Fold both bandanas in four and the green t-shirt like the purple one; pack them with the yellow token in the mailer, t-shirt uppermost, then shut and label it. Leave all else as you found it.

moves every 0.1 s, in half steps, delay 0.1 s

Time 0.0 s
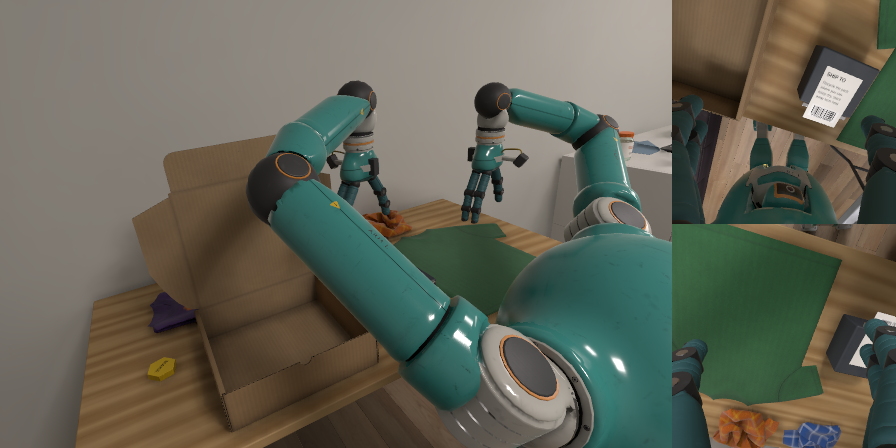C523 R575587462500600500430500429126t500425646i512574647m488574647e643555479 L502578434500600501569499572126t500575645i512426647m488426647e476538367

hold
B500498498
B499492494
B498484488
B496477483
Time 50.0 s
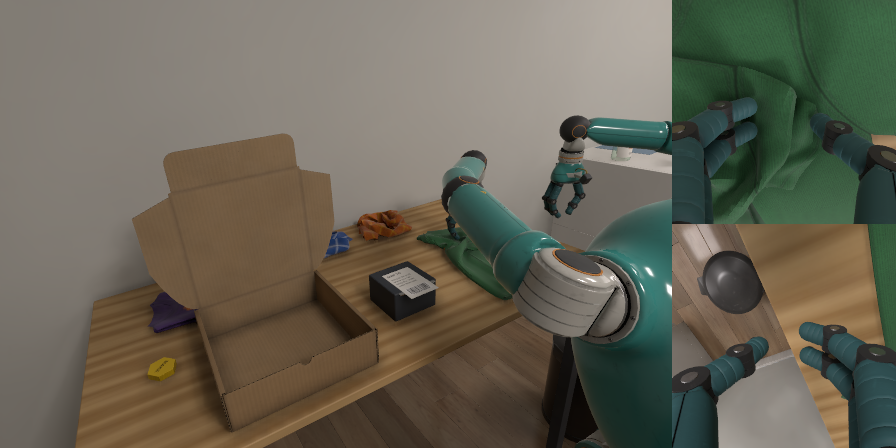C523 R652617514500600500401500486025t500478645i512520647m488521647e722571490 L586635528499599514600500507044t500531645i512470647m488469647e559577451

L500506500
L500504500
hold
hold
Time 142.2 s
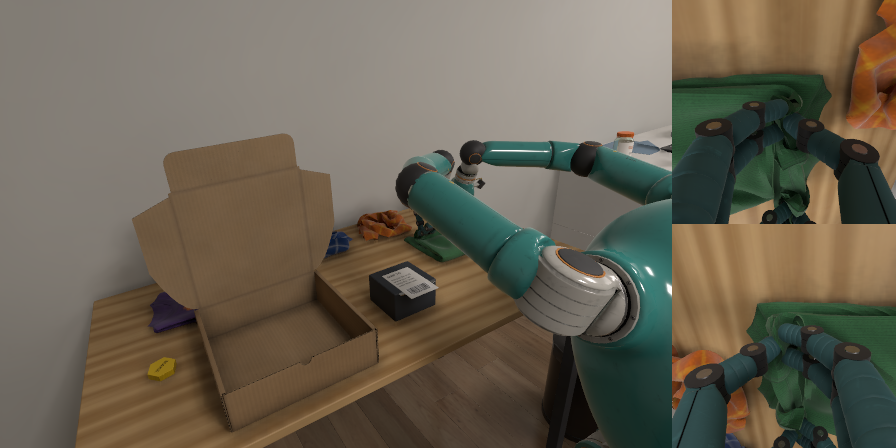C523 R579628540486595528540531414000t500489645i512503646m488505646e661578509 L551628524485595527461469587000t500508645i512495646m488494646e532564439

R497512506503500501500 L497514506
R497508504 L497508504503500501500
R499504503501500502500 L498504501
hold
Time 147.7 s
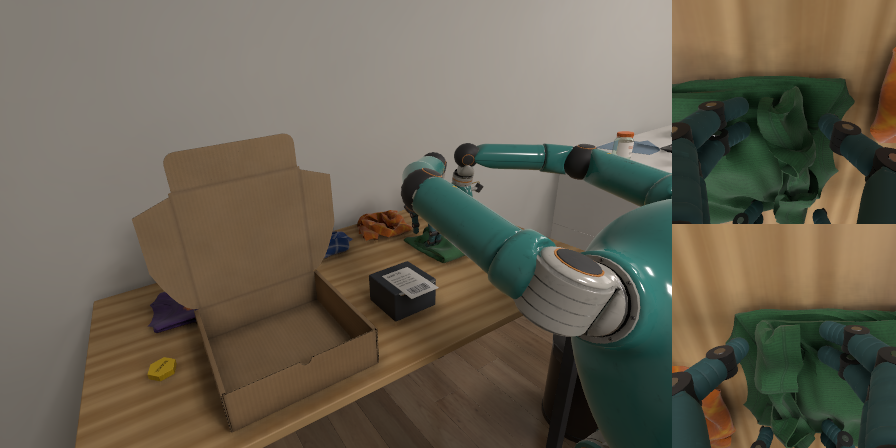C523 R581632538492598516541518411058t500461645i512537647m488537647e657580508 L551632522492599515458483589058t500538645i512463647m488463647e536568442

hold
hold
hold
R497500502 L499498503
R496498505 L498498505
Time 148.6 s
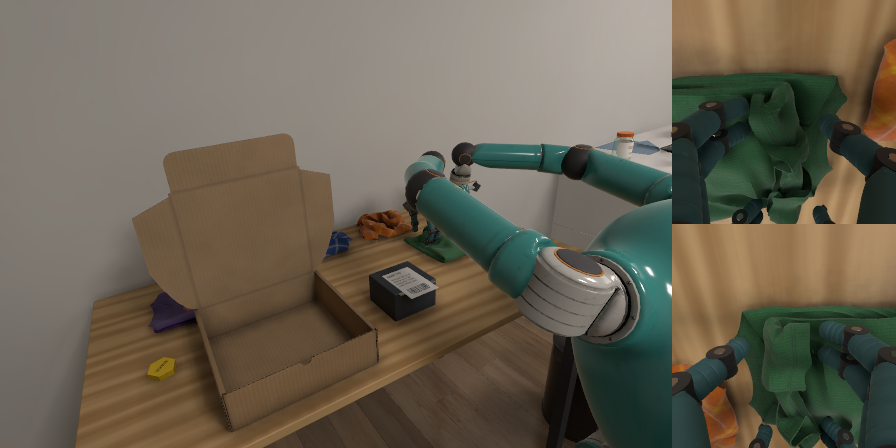C523 R579632540492598515541517411058t500461645i512537647m488537647e654580508 L551631525492599515458483589058t500538645i512463647m488463647e539569444

R491490517503500501500 L492490518504500503500
R493488516505500502500 L493488516
R492486514 L492484514504500503500
R492484514504500503500 L493484516504500503500
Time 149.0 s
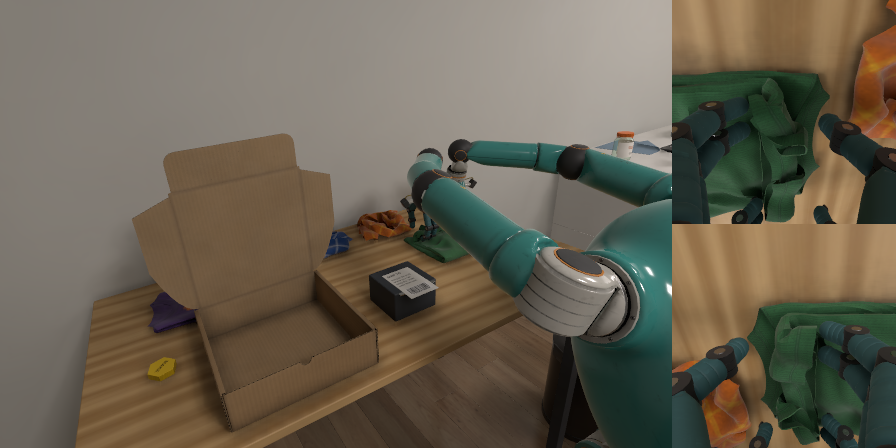C523 R577630544491598516541519411058t500461645i512537647m488537647e651579507 L549629529491598517459481589058t500538645i512463647m488463647e542570445

R493482513504500503500 L494484515504500503500
R493484513505500502500 L493484513504500503500
R493484513505500502500 L492482511506500503500
R493484513506500503500 L493482513506500503500
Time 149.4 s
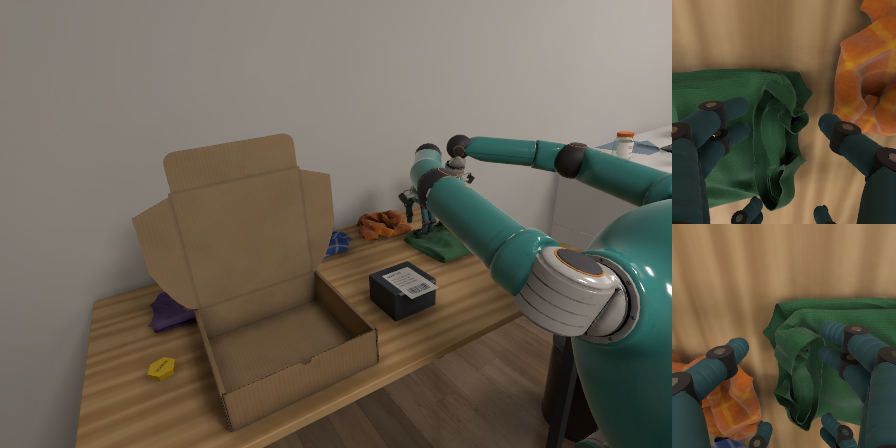C523 R575626547490598519541522411058t500461645i512537647m488537647e649577506 L548626532489598519459478588058t500538645i512463647m488463647e545570446

R494484510505500504500 L493484513506500503500
R496486509504500503500 L497486511
R498490508504500503500 L495490507503500501500
R496494505 L497494504503500501500
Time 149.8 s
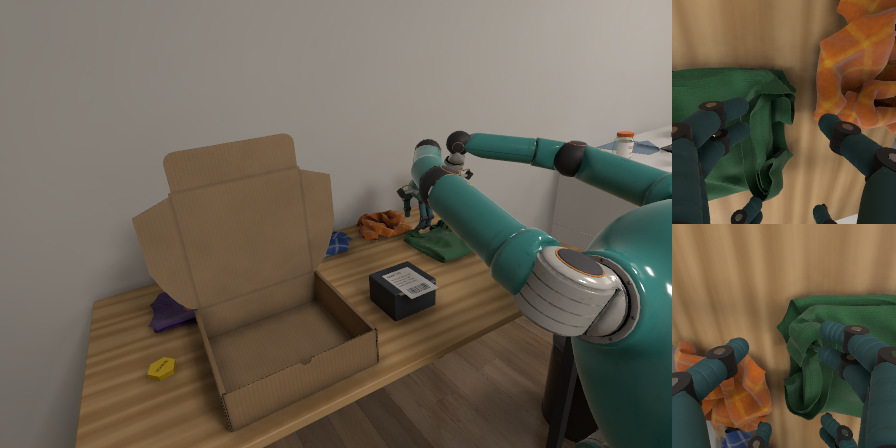C523 R574623549488597523541526412058t500461645i512537647m488537647e649576506 L546622534487596523460474588058t500538645i512463647m488463647e546569447

hold
hold
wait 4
L500502500
R500504500503500501500 L501504502501500502500
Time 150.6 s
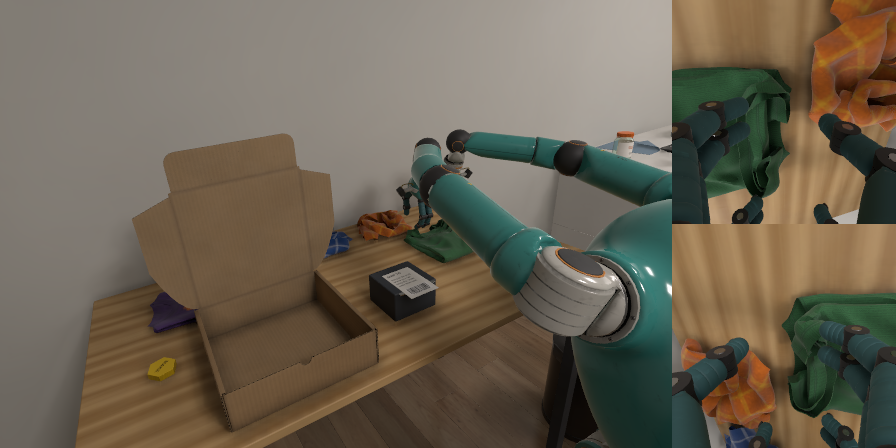C523 R574622550487596524541527413058t500461645i512537647m488537647e649576506 L546621535487596524460472587058t500538645i512463647m488463647e546568446

R499508498 L501508502
R497512499503500501500 L503512501503500501500
R498512501505500502500 L502512503505500502500
R497510504509500504500 L498510505506500503500
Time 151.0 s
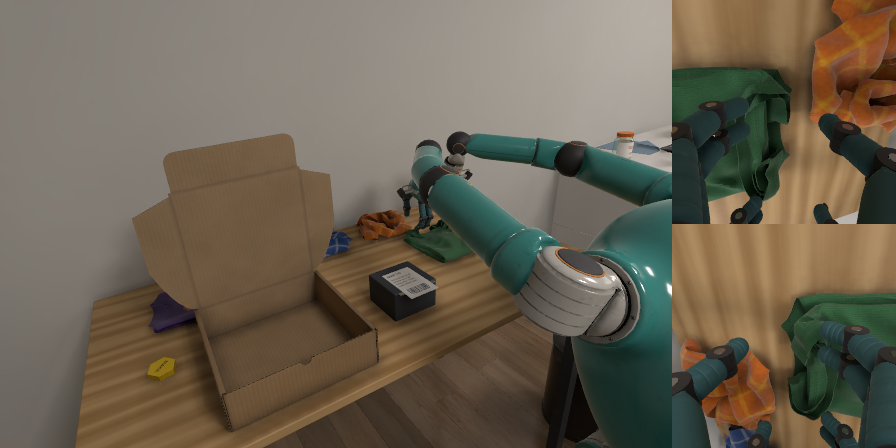C523 R573623550486596525540529413058t500461645i512537647m488537647e649577506 L546623535486596525460471587058t500538645i512463647m488463647e545569446

R494506510510502506500 L495506512509500504500
R493504516509500504500 L491504517509500504500
R489502517509500504500 L489502517510500506500
R489502517509500504500 L490502519510500506500
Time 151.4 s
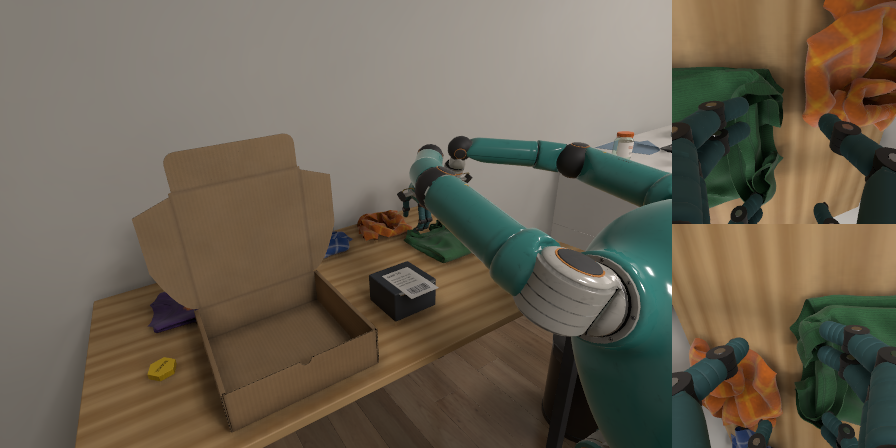C523 R572625552484593532539536415058t500461645i512537647m488537647e651578507 L545624537483594531461465585058t500538645i512463647m488463647e544569446

R489502517507500505500 L490500519509500504500
R490502519507500505500 L490502519506500503500
R490502519507500505500e497498499 L490502519506500503500
R491502517507500505500 L493502516507500505500
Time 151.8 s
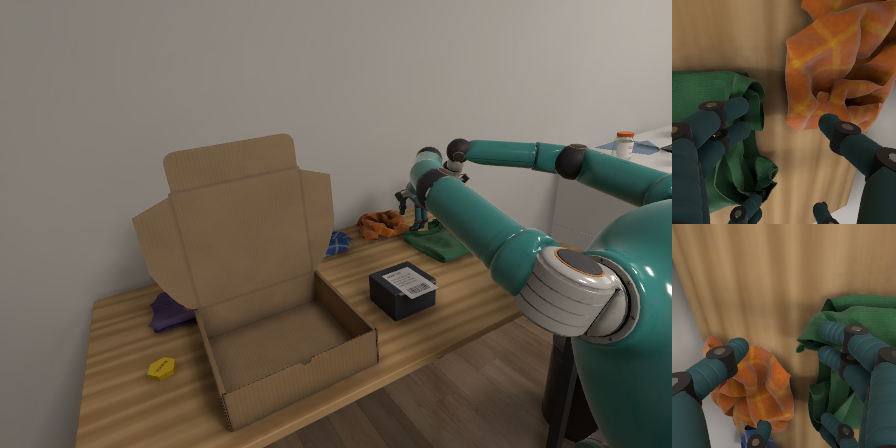C523 R570625556481591537538542417058t500461645i512537647m488537647e650579506 L543625542480591537462458583058t500538645i512463647m488463647e545570446

R495498512507500505500 L495500512507500505500
R497496506506500503500 L497496506508500502500
R497488504505500502500 L499488503505500502500
R498478501505500502500 L498478501504500503500
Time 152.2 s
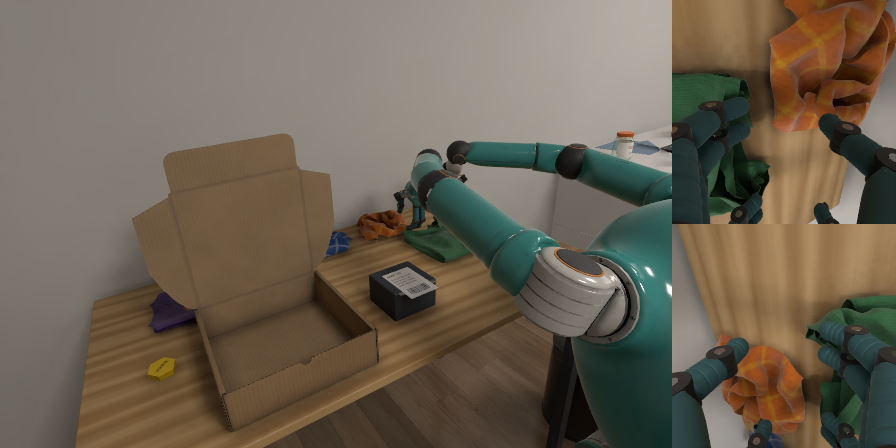C523 R569625559478588542537547420058t500461645i512537647m488537647e650578507 L542625544478588541463453580058t500538645i512463647m488463647e544571446

R502470499 L500472500504500503500
R502470499 L499470498
R502470495 L502470495499500498500
R504472491497500499500 L505472493496500497500
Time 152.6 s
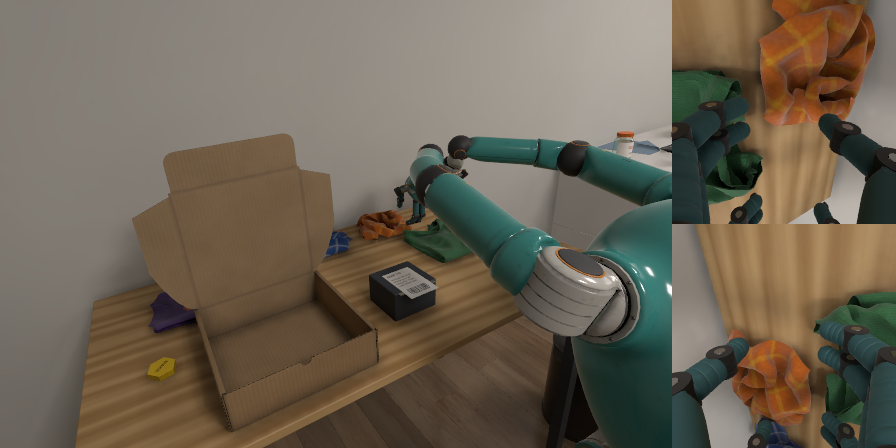C523 R569620559477587544536549421058t500461645i512537647m488537647e651576506 L541619544476587544464450579058t500538645i512463647m488463647e543567445

R506474490 L507474492
R504478491497500499500 L507478492497500499500
R503486494 L503486494
R503492496499500498500 L503492496
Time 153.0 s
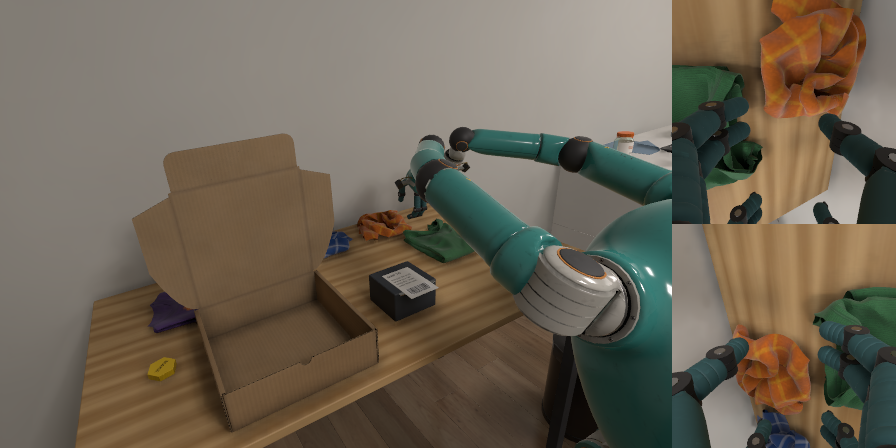C523 R569614557478588543536548420058t500461645i512537647m488537647e651573506 L542614543477588542463452580058t500538645i512463647m488463647e544564445

R502496499 L501496497
hold
hold
hold
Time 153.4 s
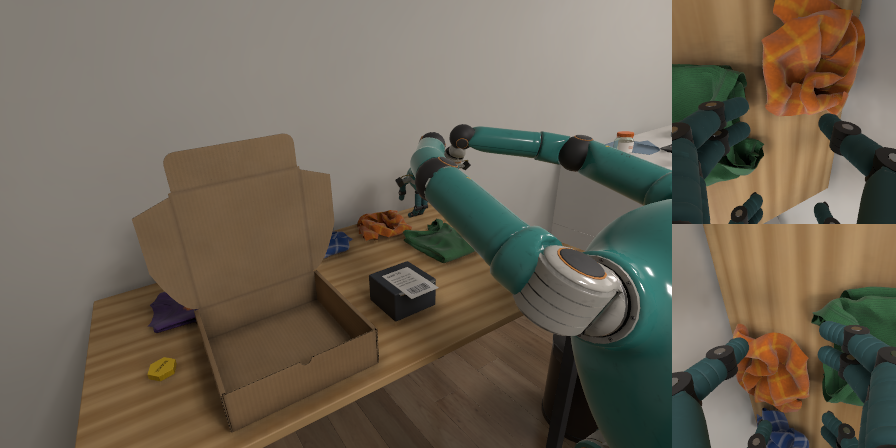C523 R570613556478588542537547420058t500461645i512537647m488537647e651573506 L543613542478588542463453580058t500538645i512463647m488463647e543564444

R503500494497500499500t500508500i500492500m500492500 L502500495497500499500t500492500i500508500m500509500
R507500484495498498500t500512500i500488500m500488500 L506500485496500497500t500488500i500512500m500512500
R513498474493498495500t500512500i500488500m500488500 L512498473493498495500t500488500i500512500m500512500
R520498462489498492500t500502500i500499500m500499500 L519498460489496492500t500497499i500502499m500503499
R524496452486496492500t500508498i500494498m500494498 L523498451486496492500t500488497i500509498m500510498
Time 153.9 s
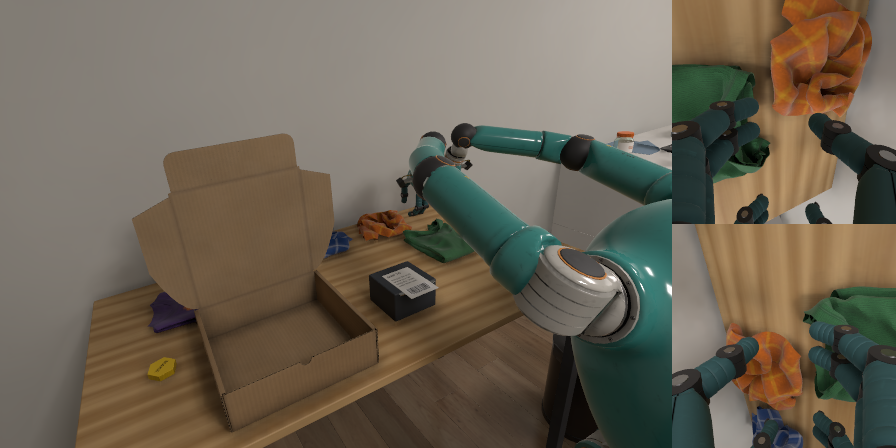C523 R571613553479590539538544419038t500472645i512527647m488527647e653572506 L544612539479590539462456581037t500528646i512473647m488473647e542562443

R527498446485496490500t500503500i500496500m500496500e517488502 L525498442485496490500t500498500i500502500m500502500
R526498444483496489500t500504500e516488500 L526498440483496491500t500489497i500509498m500509498
R526498444483494489500i500499500m500499500e516488500 L525498442483496489500t500501502i500501501m500500501
R527498446483494489500t500513496i500490497m500490497 L526500444483496489500t500495499i500505499m500505499
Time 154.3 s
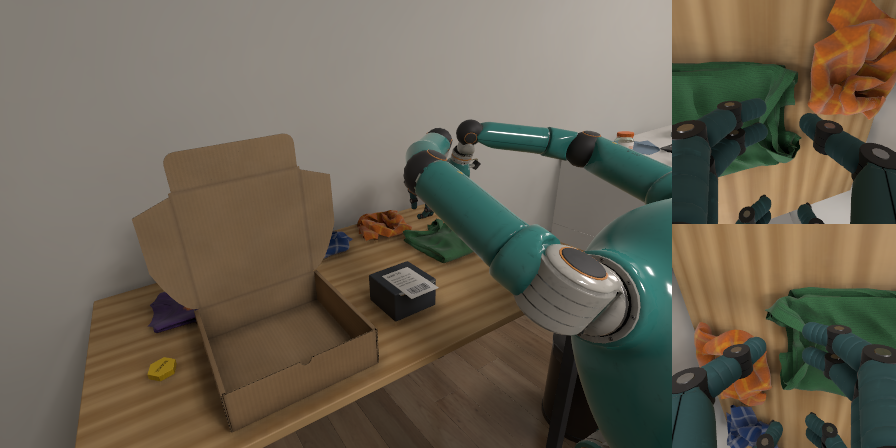C523 R577612542485595529543532416029t500476645i512523646m488523646e657570507 L549612527484594529457467584025t500521644i512478646m488479646e536558439

R528500448483496491500t500501500i500498500m500499500 L526500444485496490500t500487495i500511497m500511497
R527506446486496492500t500506498i500494499m500494499 L527504442486496492500t500503501i500499501m500498501
R528512443489496492500t500495502i500503501m500503501 L527506442489496492500
R528518443492496493500t500496502i500503501m500503501 L529514441490496494500
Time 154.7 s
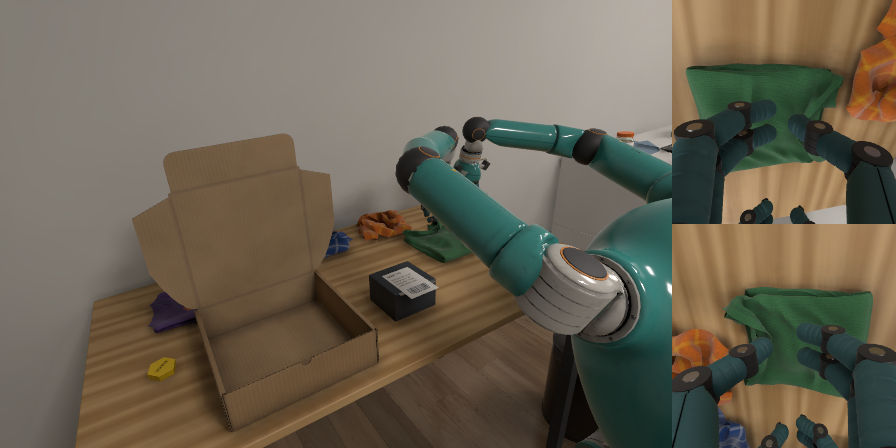C523 R583613530490598517548520415019t500482644i512518645m488518645e661570507 L555613514490598518452480585009t500512642i512486644m488486645e532555436

R529524445492496493500 L530524442490496494500e480492481
R526532451490494494500 L526530449490496494500e486496487
R520536462491496496500 L520534457493496495500
R514540472494498497500 L515540469494496497500
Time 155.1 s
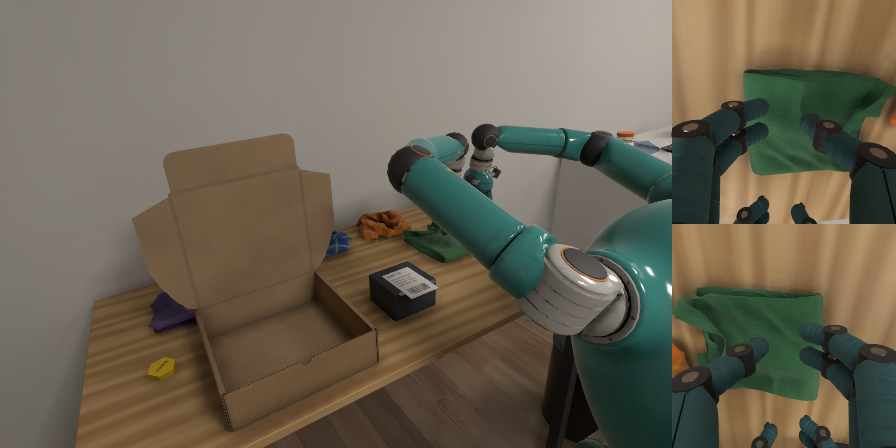C523 R589618518494599511552513415025t500479646i512521646m488521646e665572508 L562617502494599511449487585025t500522645i512480647m488479647e527554432

R510542481496498497500e508512502 L511542478494498497500
R506534490 L507532487
R503522496497500499500 L503522494
L501512497
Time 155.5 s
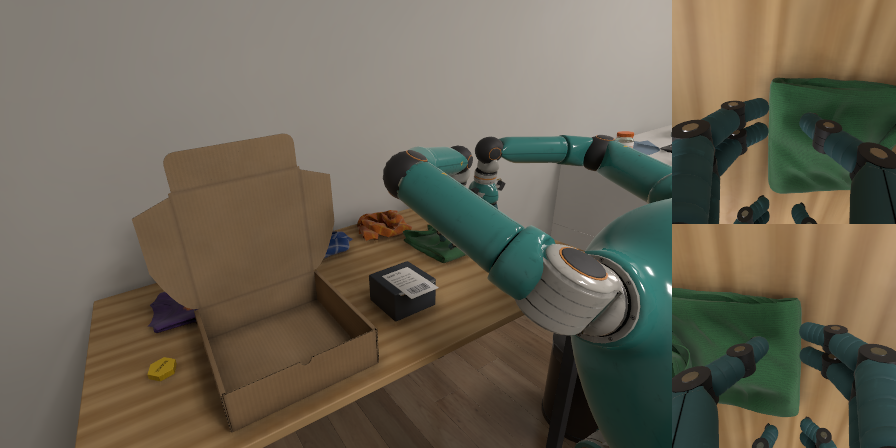C523 R591626513495600508553509416025t500478646i512521646m488521646e668575509 L564625497496600507447491585025t500522645i512480647m488479647e525556432

R500504500
hold
hold
R500502500 L501502502
R500512500 L504514503500502500500
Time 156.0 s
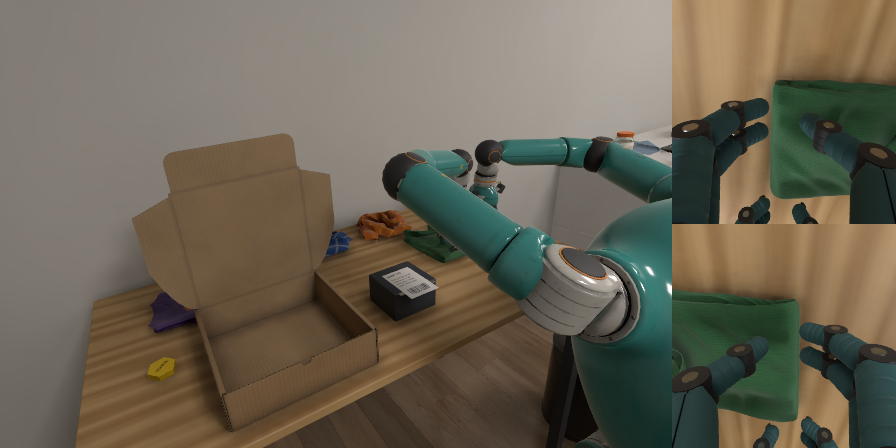C523 R591627513496600507553508416025t500478646i512521646m488521646e668576509 L564627496496600507447492585025t500522645i512480647m488479647e525557432

R500526500 L504528503500504500500
R500536500502500499500 L502536503
R500532500 L502536503
R500520500 L502530503
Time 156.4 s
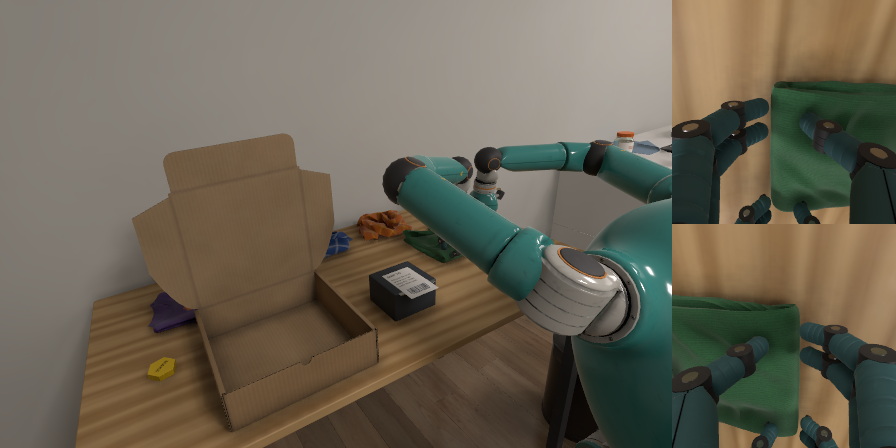C523 R591633513496600508553509416025t500478646i512521646m488521646e668578509 L565633497496600507449492586025t500522645i512480647m488479647e525559433

R500516500 L501524502
R500512500 L498516501
R500508500 L498510501
R500506500 L500508500
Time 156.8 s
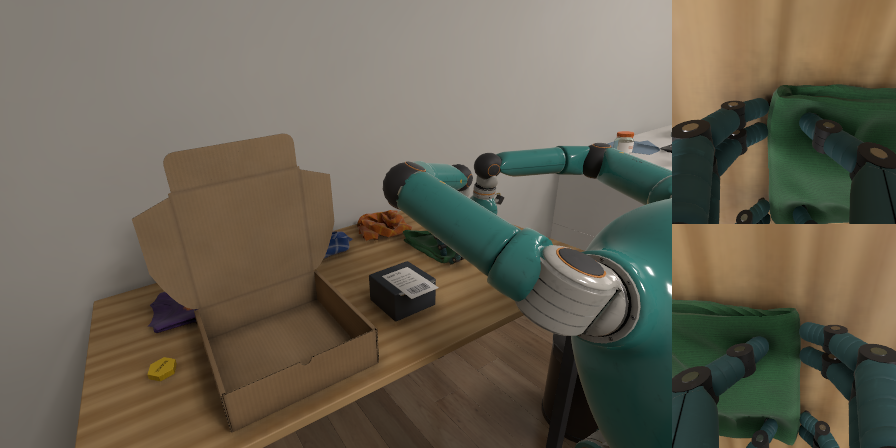C523 R591636513496600508553509416025t500478646i512521646m488521646e668580509 L565637498496600507449492586025t500522645i512480647m488479647e525562434

R500506500
R498506501
R499506503
hold
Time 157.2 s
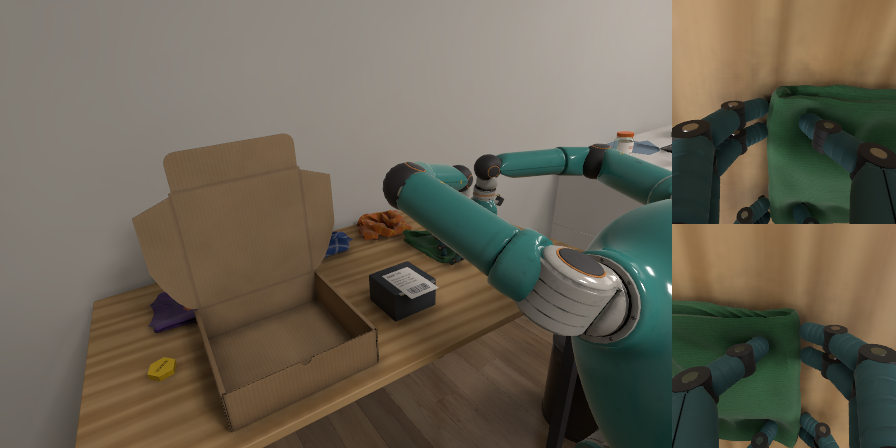C523 R591637513496600508553509416025t500478646i512521646m488521646e668581509 L565637498496600508449491585025t500521645i512480647m488479647e525562434

R500504500t500499500
Lt500502501
hold
R501502502
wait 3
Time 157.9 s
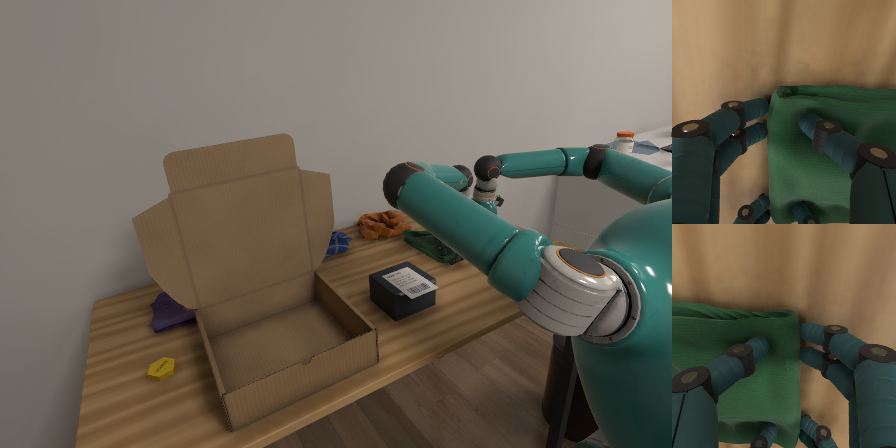C523 R591638513496600508553509416025t500478645i512521646m488521646e668581510 L565637497496600508449491585025t500522645i512480647m488479647e525562434

Rt500505500i500496500m500496500 L498506501t500496501i500505500m500505500
R497502504 Lt500496500
Rt500505500i500495500m500495500 L497506504t500495500i500505500m500506500
R497502504t500505500i500495500m500495500 L497506504t500495500i500506500m500506500
R497504504t500505500i500495500m500495500 Lt500495500i500506500m500506500
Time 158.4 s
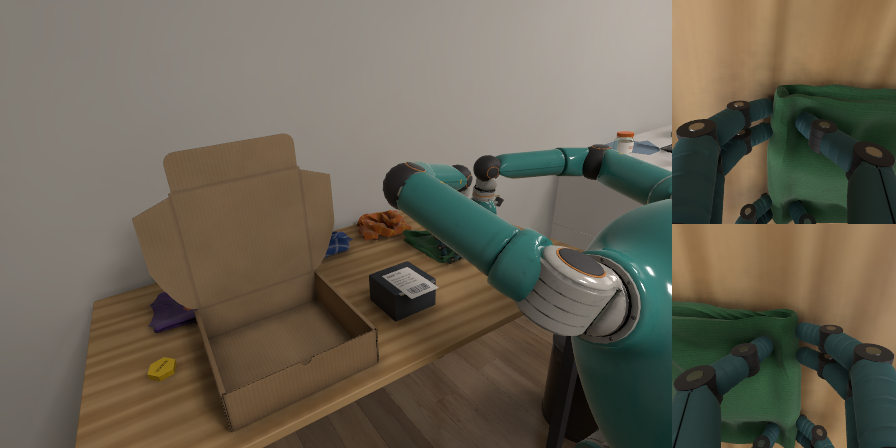C523 R591638513496600508553509416017t500482646i512517647m488517647e668581510 L565637498496600508449491585017t500518645i512484647m488484647e525562434

R497504504t500506500i500495500m500495500 L498506501t500495500i500506500m500506500
R498504505t500506500i500495500m500495500 L499506503t500499500i500506500m500506500
R498504505t500506500i500494500m500494500 L497506504i500506499m500507499
R497506506t500502499i500494499m500494499 L497506504i500507499m500508499
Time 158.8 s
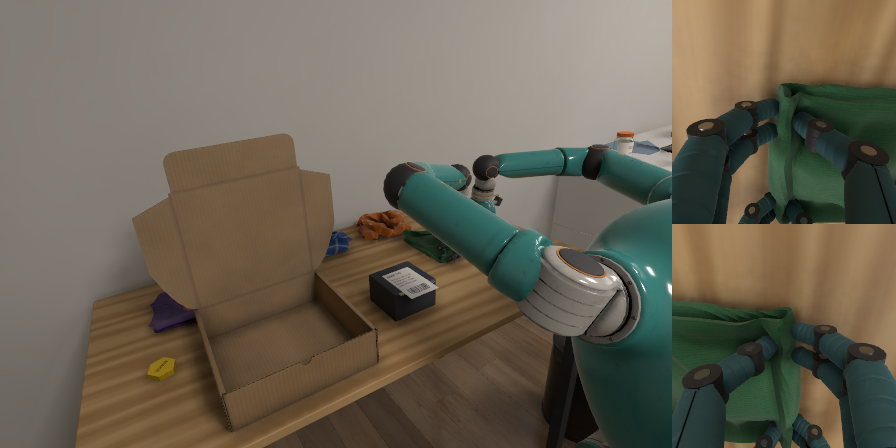C523 R590637514496600508553509416009t500487646i512513647m488513647e667581509 L564637499496600508449491585010t500516646i512489647m488489648e526562434

Ri500494500m500494500 L497506504i500507499m500508499
Rt500500499i500493499m500494499 L497506504m500508499
R499506503i500493499m500494499 Li500507499m500509498
Ri500492499m500493499 Lt500497499i500503499m500505498
